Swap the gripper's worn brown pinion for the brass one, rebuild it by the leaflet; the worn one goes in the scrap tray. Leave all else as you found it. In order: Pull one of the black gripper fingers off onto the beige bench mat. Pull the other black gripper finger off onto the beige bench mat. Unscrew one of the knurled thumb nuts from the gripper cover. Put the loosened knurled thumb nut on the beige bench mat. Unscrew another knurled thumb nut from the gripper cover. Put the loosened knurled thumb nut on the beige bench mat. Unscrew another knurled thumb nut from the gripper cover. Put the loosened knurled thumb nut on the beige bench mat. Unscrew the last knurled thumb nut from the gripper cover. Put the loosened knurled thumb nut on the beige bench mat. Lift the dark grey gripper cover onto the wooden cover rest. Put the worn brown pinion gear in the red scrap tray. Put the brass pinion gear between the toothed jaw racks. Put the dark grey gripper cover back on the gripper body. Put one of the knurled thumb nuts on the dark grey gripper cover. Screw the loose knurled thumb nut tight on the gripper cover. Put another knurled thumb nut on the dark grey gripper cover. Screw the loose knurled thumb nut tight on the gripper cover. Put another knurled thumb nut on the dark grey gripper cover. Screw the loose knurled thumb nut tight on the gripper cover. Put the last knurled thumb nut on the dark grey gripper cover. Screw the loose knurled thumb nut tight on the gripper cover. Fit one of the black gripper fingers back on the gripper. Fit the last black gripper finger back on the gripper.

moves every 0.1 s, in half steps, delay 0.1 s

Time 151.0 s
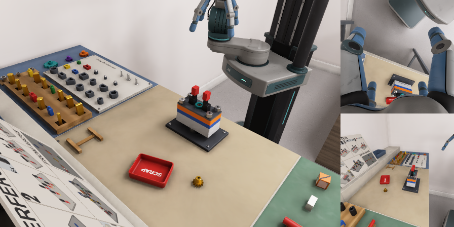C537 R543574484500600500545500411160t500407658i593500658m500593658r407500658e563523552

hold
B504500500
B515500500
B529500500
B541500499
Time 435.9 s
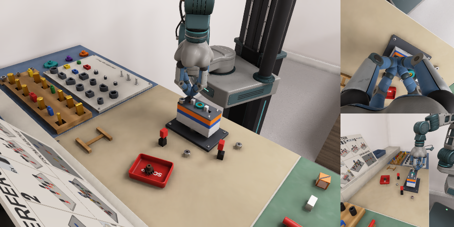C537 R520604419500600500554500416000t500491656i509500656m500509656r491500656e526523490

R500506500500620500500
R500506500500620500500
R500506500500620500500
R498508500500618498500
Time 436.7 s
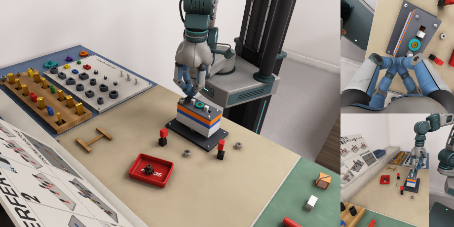C537 R520604420500600500405500469000t500491656i509500656m500509656r491500657e535524489

R500508500500620500500
R498508500500618500500
R498508500500618500500
R498508500500620500500
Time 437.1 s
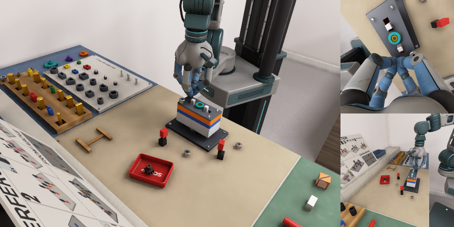C537 R520604419500600500414500551000t500491656i509500656m500509656r491500657e539524487

R500508500500620500500
R500508500500620500500
R500508500500612500500
R500508500502572500500
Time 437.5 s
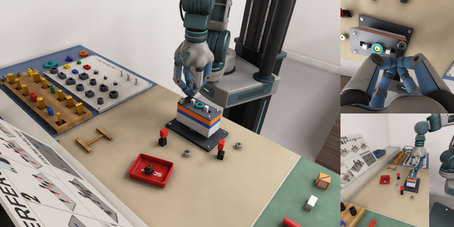C537 R520604419500600499483501598000t500491656i509500656m500509656r491500657e546524485

R500508500502528500500
hold
hold
R498492500500498500500t500528480i459500465m500459465r541500464
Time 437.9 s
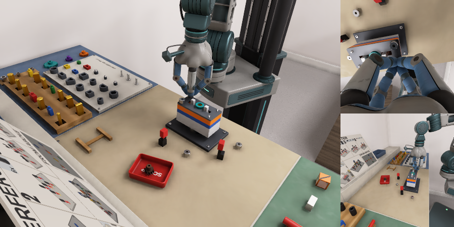C537 R520604419500600500514500599000t500491656i509500656m500509656r491500657e548524484

R498478498500490500500t500519487i469500477m500470477r531500476
R499468490500468502500t500501496i493500493m500493493r507500492
R499472480500446500500t500488501i511500500m500512501r489500500
R497486462500422500500t500487502i513500501m500513502r487500501
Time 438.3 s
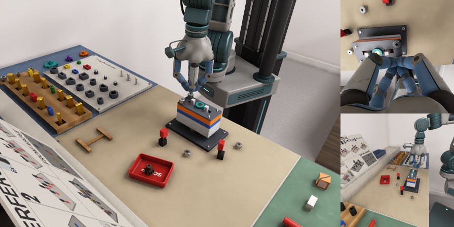C537 R519600419500600500503500600000t500491655i510500657m500509656r490500657e548524484

R495494450500402500500
R494500442500392500500i506500501m500506501r494500501
R494504440500390500500
R496508440498388498500
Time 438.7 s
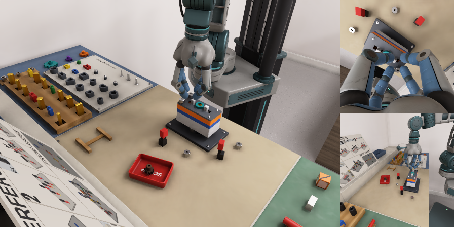C537 R519598409500600501440499580024t500478657i522500657m500521658r478500658e541523476

R496508442498388498500
R494510442498388500500
R494510442498390500500
R494514446498394500500
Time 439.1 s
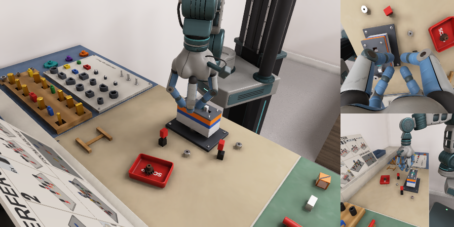C537 R517600395500600500400500501025t500478657i523500657m500522657r477500657e534524465

R495520452500400500500
R497526458500406500500
R498530464498412500500
R498534472498412498500
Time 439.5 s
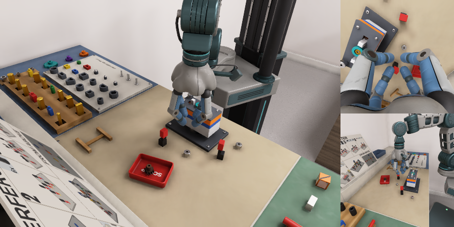C537 R517605385500600501425500434025t500478657i523500657m500522657r477500657e530528455

R499540478500410500500
R499546484498406500500
R499550490498404500500
R498548496500416500500
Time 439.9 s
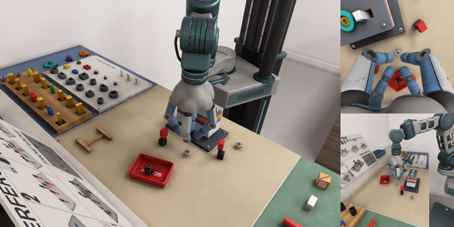C537 R516614380500600500482500402026t500478657i523500657m500522657r477500657e528531450

R500542498500436500500
R500524500498466500500
R500508502498488500500
R500500502
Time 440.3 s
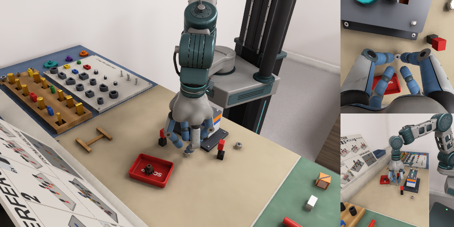C537 R516621380500600500521500402026t500478657i523500657m500522657r477500657e526533448

hold
R500500500
R500510500
R502522500502502500500
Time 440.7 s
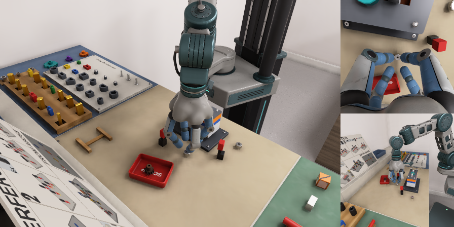C537 R516621380500600500521500402026t500478657i523500657m500522657r477500657e526533448

R502532500
R502534500
R500528500
R500520500
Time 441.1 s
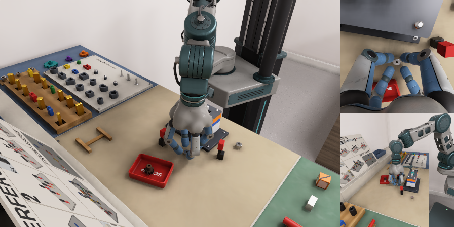C537 R516628380500600501520501402026t500478657i523500657m500522657r477500657e526534446

R500512500
hold
hold
Rt500505500i495500500m500496500r505500500
hold
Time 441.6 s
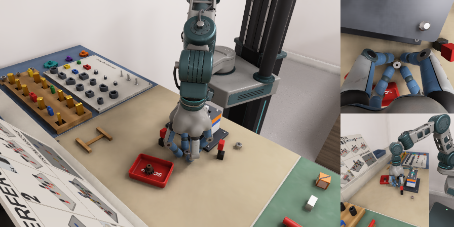C537 R516630380500600501520501402025t500478657i523500657m500522657r477500657e526535445

Rt500505500i495500500m500495500r505500500
Rt500505500i495500500m500495500r505500500
Rt500505500i495500500m500495500r505500500
Rt500501500i499500500m500499500r501500500
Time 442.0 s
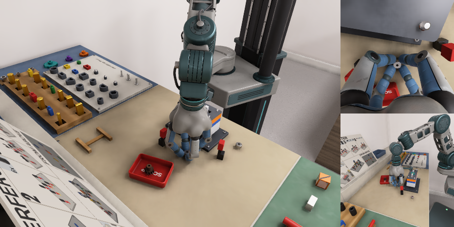C537 R516630380500600500520500402016t500483658i517500658m500518658r482500658e526535445

Rt500503498i495500497m500494497r506500497
Rt500506496i490500494m500490494r510500494
Ri491500495
hold
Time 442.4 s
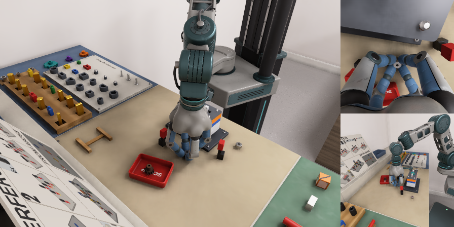C537 R516630380500600500520500402013t500484658i516500657m500517657r483500658e526535445

Rm500492496
Rr508500496
hold
R500496500
R500482500500494500500
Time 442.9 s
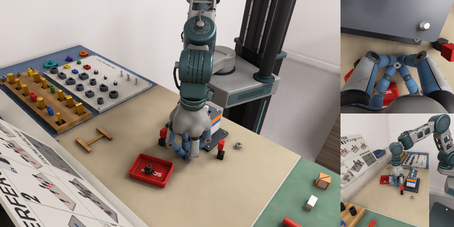C537 R516630380500600501520501402013t500485657i516500657m500517657r484500657e526535445

R500462500500484500500
R500440500498466500500
R500422500500448500500
R498404500500432500500
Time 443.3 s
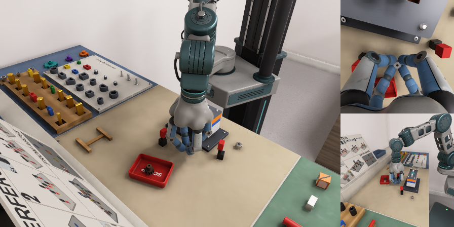C537 R517622380500600500533500406013t500485657i516500657m500517657r484500657e526533447

R498394500500424500500
R500392502502422500500
R502394500502422500500
R502406500502430500500
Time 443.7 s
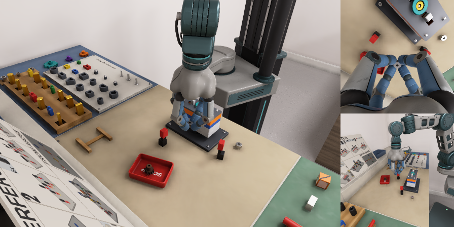C537 R516601380500600500576500435013t500485657i516500657m500517657r484500657e526531452

R500422502502442500500
R506444506500456500500
R513466513500466500500
R524492524500466500500
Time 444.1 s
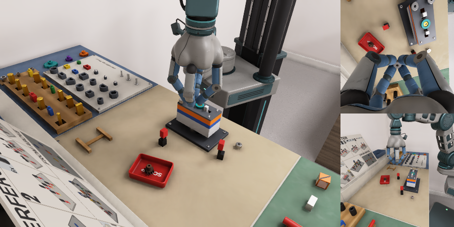C537 R517585380500600500595500470013t500485657i516500657m500517657r484500657e526531451

R532512536502460500500
R545528549502446500500
R556538558500436500500
R560544564500432500500
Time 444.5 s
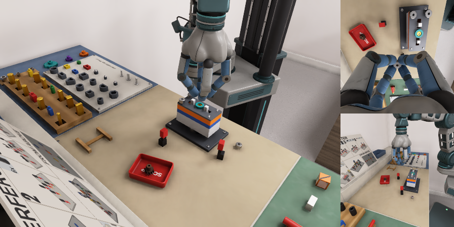C537 R524585387500600500600500504013t500485657i516500657m500517657r484500657e527528459

R558544562500432500500
R547546549500438500500
R534546536500448498500
R517544519502466498500
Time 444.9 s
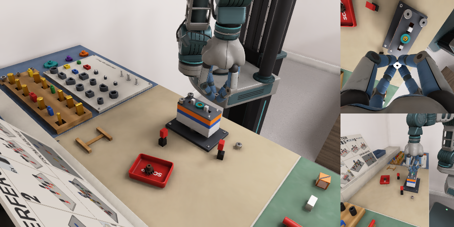C537 R536595400499600500586501551013t500485657i516500657m500517657r484500657e528525471

R507536508502480500500
R502522502
hold
R498500500500500498500
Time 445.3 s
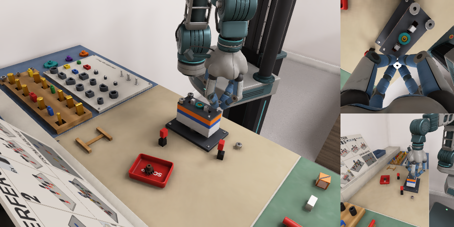C537 R538602402499600500576500565013t500485657i516500657m500517657r484500657e527525472

hold
hold
R500504502
R498508502
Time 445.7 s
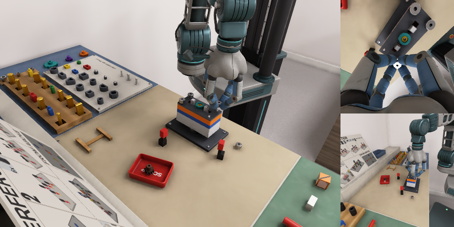C537 R538602402500600500576500565013t500485657i516500657m500517657r484500657e527525472

R498512500
R500512500
R502510500
R500508500
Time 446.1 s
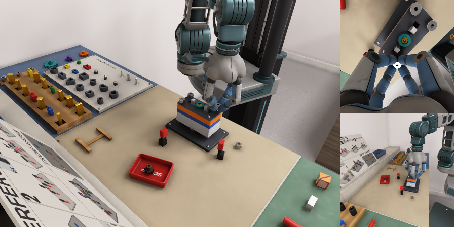C537 R538604402500600500576499565013t500485657i516500657m500517657r484500657e527525472

R500506500
hold
R500500500498500500500
hold
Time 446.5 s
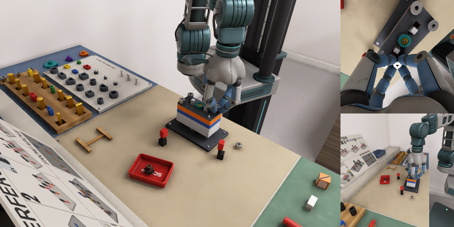C537 R538606403500600500576499565013t500485657i516500657m500517657r484500657e527525472

hold
Rt500504498i493500497m500494497r506500497
Rt500501499i498500499m500498499r502500499
Rt500499500i501500500m500501500r499500500
Rt500497500i503500500m500503500r497500500
Rt500498500
hold
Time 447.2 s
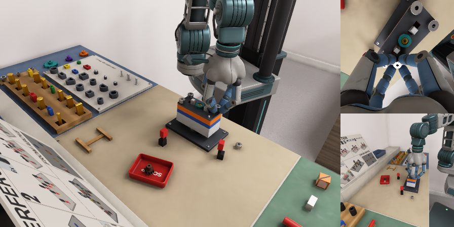C537 R538606403500600500576500565016t500483657i518500657m500518657r482500657e527525472

Rt500499500m500499500
R500490500t500499500m500500501
R500482500i501500500
R500480500t500499500m500501500
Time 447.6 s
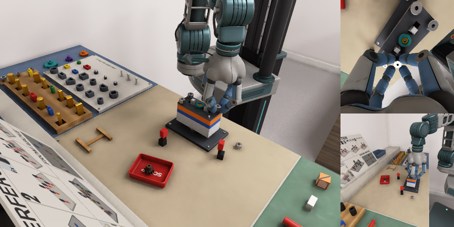C537 R538605402500600500576500565019t500481657i519500657m500519658r481500657e527525472

R500482500500496500500t500504500i496500500m500494499r504500500
R500488500500474500500
R500496500500450500500t500504500i496500500m500495500r504500500
R500500502500440500500t500504500i496500500m500496500r504500500
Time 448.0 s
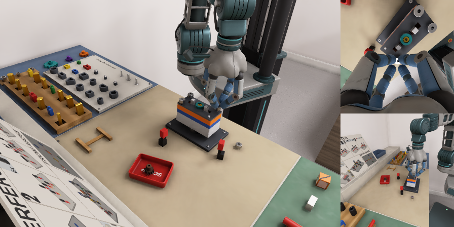C537 R538602402500600500567500574012t500484657i516500657m500515657r484500657e527525473

R500500500500442500500t500504500i496500500m500496500r504500500
R500500500500462500500t500504500i496500500m500495500r504500500
Rt500504500i495500500m500496500r504500500
Rt500505500i495500500m500495500r505500500
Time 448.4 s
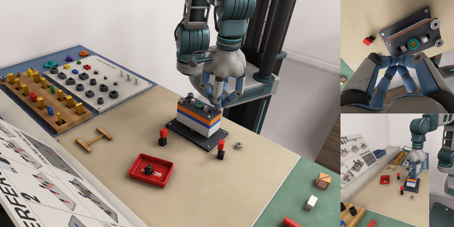C537 R538602402500600500539500592005t500488657i513500658m500512658r487500657e527525473

Rt500505500i494500500m500494500r506500500
Rt500505499i493500499r507500499
R500502500t500505497i492500496m500493496r507500496
R500508500t500507496i490500495m500490495r509500495
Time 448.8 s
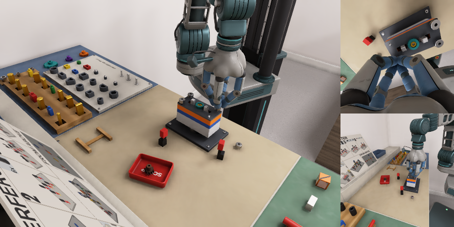C537 R538602402500600500538500592002t500490659i512500660m500511660r488500660e527525473

R500516500500508502500t500507497
R500512500500550500500r509500496
R500512500500594500500t500507497
R500512500502618500500t500517490i475500484m500476485r525500485
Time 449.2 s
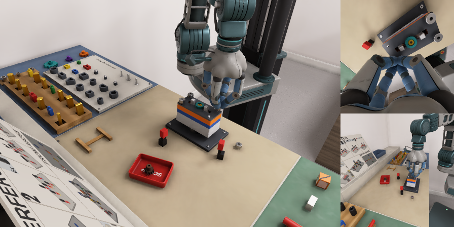C537 R538602403500600499559500581000t500490659i511500659m500509659r489500659e527525473

R500512500502624500500t500528481i460500469m500461470r539500470
R500512500500624500500t500533475i454500459m500454459r546500460
R500512500500624500500t500532476
R500512500502624500500m500455460
